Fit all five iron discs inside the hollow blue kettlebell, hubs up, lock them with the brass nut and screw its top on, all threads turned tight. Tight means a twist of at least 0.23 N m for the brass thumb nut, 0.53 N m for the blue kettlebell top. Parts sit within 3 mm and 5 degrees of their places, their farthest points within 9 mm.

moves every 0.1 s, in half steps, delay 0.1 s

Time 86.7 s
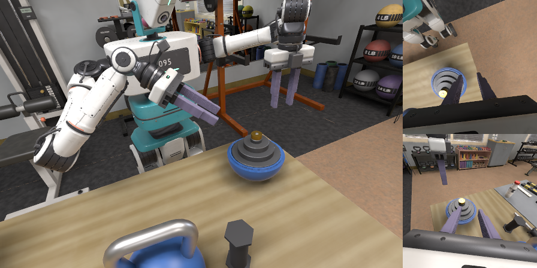C533 R509566376581558490488500401050e403575355 L562577407500600500597500525042e577533477

B510500568
B509500561
L497500499 B507500551
B506500540
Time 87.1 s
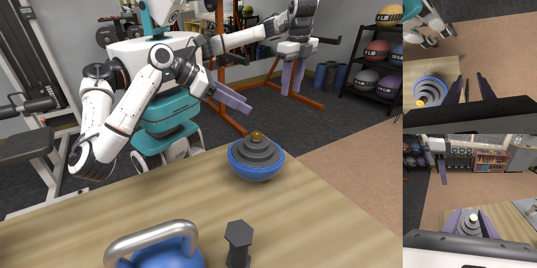C533 R530566388581558507508500400050e431575345 L576577429500600500590500545042e576533501

B504500527
R497500499 L499500498 B502500514
R497500497 L499500496
hold
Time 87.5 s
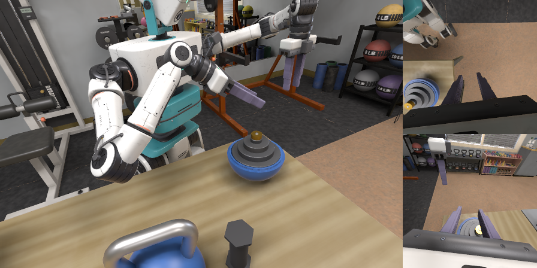C533 R538566394580558514517500402050e443575343 L580578440500600500585500552042e573533511

hold
hold
R499500498500500500520
R491502486499500503500
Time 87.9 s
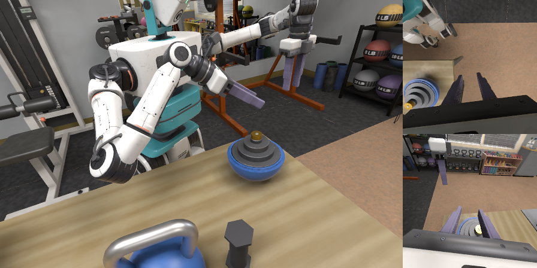C533 R538566394581557514517500402050e442575343 L579578439500600500585500552042e573533510

R479502471500500506500
R462504448498498511500
R449506429497496516500
R441508419497496520500
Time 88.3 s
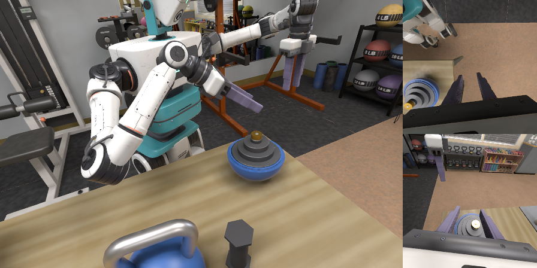C533 R533567387578561514518500402070e436574341 L580578439500600500585500552042e573533510

R435510415496496525500
R435508413495496527500
R435508413493496528500
R435510413494496530500
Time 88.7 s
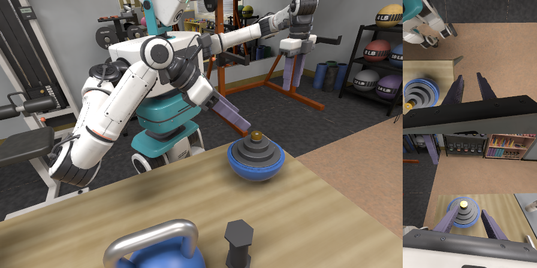C533 R520569369565574514521500402070e423568337 L579577439500600500585500552042e573533510

R434510411492496531500
R432510412492496531500e472454493
R432510412492496532500e466442493
R432508412492496531500e471436496
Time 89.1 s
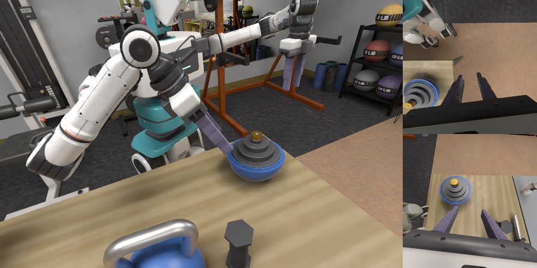C533 R505571349547587512525500403070e417560336 L580577439500600500585500552042e573533510

R432506412490496531500e478440497
R432506410489498529500e483446500 Le500502500
R432506410491498529500e486450503 Le500500500
R432508412492496526500e492454503
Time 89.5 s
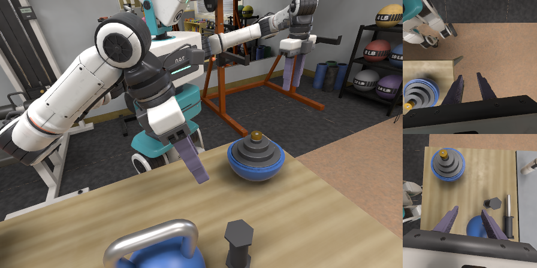C533 R491572329525596507528500404070e411548335 L580578439500600500585500552042e573533510

R434508411492496524500e493458505
R437510414491496522500e495460504
R444510422492498520500e498466505
R461514444494498513500e501484502
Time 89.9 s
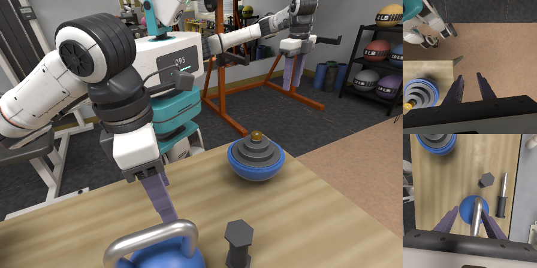C533 R476574310507600503531501405070e409538336 L579577439500600500585500552042e573533510

R475516466496498508500e500500500
R488512485497500503500e496498501
Re496496501
R502500499498500501500
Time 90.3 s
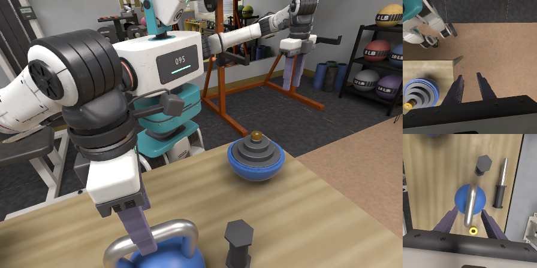C533 R470577301500600501531501405070e409536336 L580578439500600500585500552042e573533510

hold
hold
hold
hold
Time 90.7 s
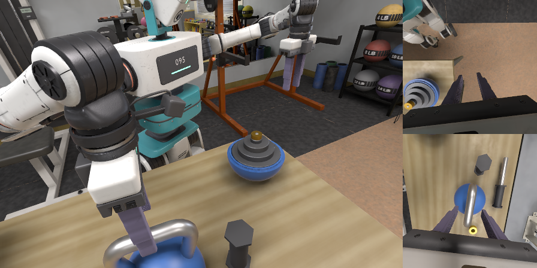C533 R470577301500600500531500405070e409536336 L579577439500600500585500552042e573533510

R500510500500502500500
R500522500500504500500
R500530500500506500500
R500532500500506500460
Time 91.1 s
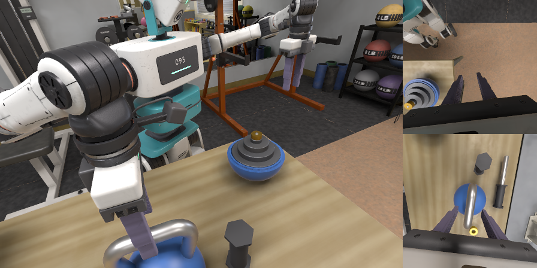C533 R470580301500600500530500404070e409537336 L579577439500600500585500552042e573533510

R500532500500504500460
R500526500500504500460
R499514498
R498506501500500500460
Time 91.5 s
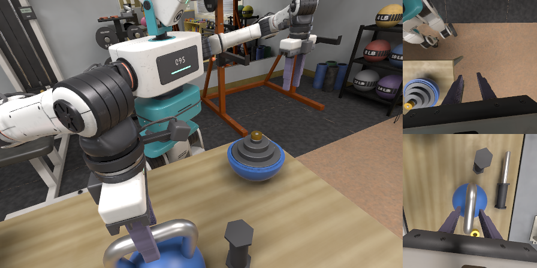C533 R470586301500600500526500403044e407539336 L579577439500600500585500552042e573533510

R500500500500500500467
hold
hold
hold
R501488508500498500500
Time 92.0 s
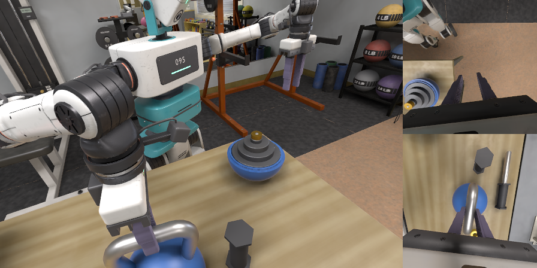C533 R470586301500600500527500404030e407539336 L579577439500600500585500552042e573533510

R503472520500492500500
R504442541500482500500
R508408557499474498500
R511380566499468496500e503450508
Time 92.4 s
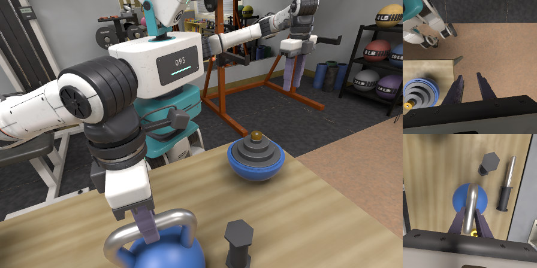C533 R470581306499600500535501406030e406539336 L580578438500600501585500552042e573533510

R509384567499464498500e501432515
R507398561499464498500e498432518
R504410560500464500500e499438520
R506412559499462498500e500434523
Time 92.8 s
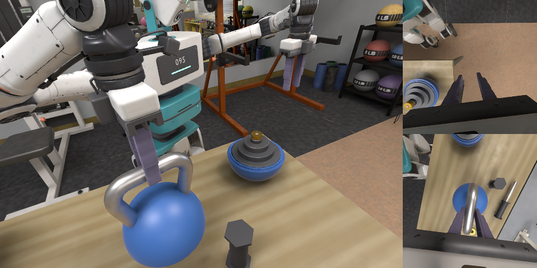C533 R472561320500600501559501419030e407527339 L580577439500600500585500552042e573533510

R505416562497462499500e497438527
R506422564497464499500e499444526
R506428564497464499500e501450525
R505436566499464498500e499454526
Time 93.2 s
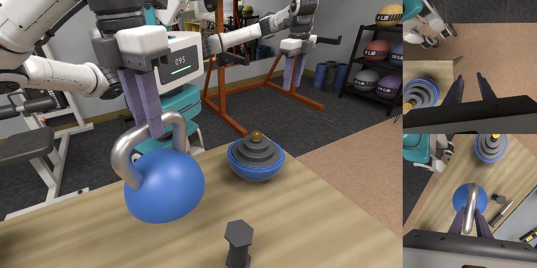C533 R473547333500600501580501440030e407515343 L580577439500600500585500552042e573533510

R504442571499464498500e497456527
R504450575498462501500e500464523
R502458576498462501500e500472519
R502470578500464500500e501480515
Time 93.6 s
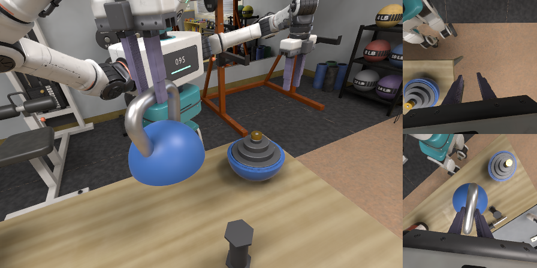C533 R473538348500600500594500465030e407506348 L580578439500600500585500552042e573533510

R505478579499464498500e504484511
R514484576500464500500e514482510
R528484571500464500500e527476511
R548486562500464500500e545476512
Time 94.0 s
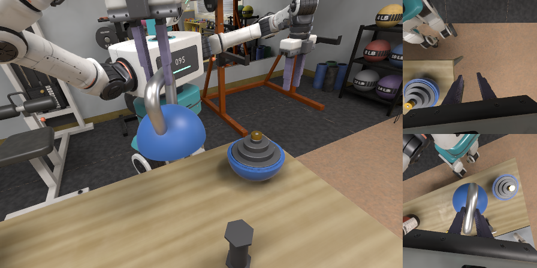C533 R475536365500600500600500493030e408502350 L579577439500600500585500552042e573533510

R564488547500464500500e558478513
R574488529499464498500e569480514
R580488516499464498500e569484516
R584486504499464498500e568478524
